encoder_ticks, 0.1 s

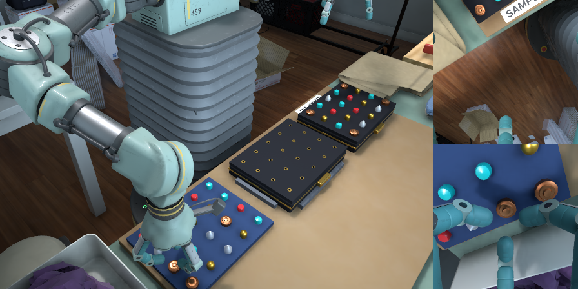R joints 90 64 -112 85 -111 81 -126, 482 -469 68, 0 0 -100, 55 -84 0, 31, tips 0 -23 133, 20 11 133, -20 11 133. L joints 106 65 -81 131 -116 129 -68, 343 295 305, 0 0 -100, 0 -100 0, 142, tips 0 82 147, 71 -41 147, -71 -41 147. Torso joints 332. Base. Camera 796 -679 661, -53 55 -64, 72 70 1
3076,2776,776,3017,783,2970,619,31,0,-23,133,20,11,133,-20,11,133,3249,2786,1128,3533,728,3516,1276,142,0,82,147,71,-41,147,-71,-41,147,332,0,0,2048

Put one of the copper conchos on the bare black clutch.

3079,2772,760,3012,794,2954,387,31,0,-23,133,20,12,133,-20,12,133,3249,2786,1128,3533,728,3516,1276,142,0,82,147,71,-41,147,-71,-41,147,332,0,0,2048
